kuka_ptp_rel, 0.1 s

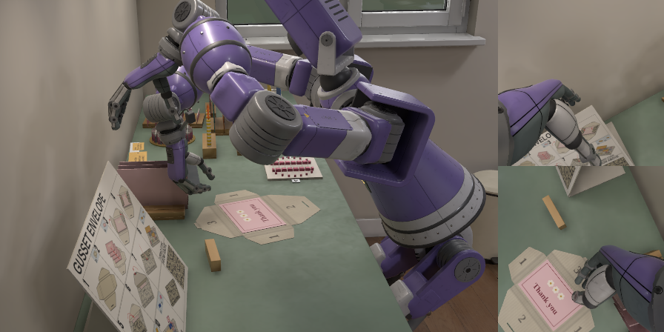R joints 138 37 -112 102 115 -81 27, 400 -121 108, -74 -28 -62, 47 44 -76, 13, tips 15 33 124, 21 61 125, 4 61 125, -12 61 122. L joints 140 39 -68 105 77 -102 62, 529 119 353, 0 0 -100, -100 0 0, 96, tips 15 12 123, 21 -106 124, 4 -106 125, -13 -107 122. Torso joints 320. Base. Camera 478 1321 730, -12 -92 -37, -99 13 -1

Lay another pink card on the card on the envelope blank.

R: PTP_REL {A1 0.46, A2 1.95, A3 1.66, A4 0.48, A5 -0.87, A6 1.04, A7 -5.63}
R: GRIP(12.9)
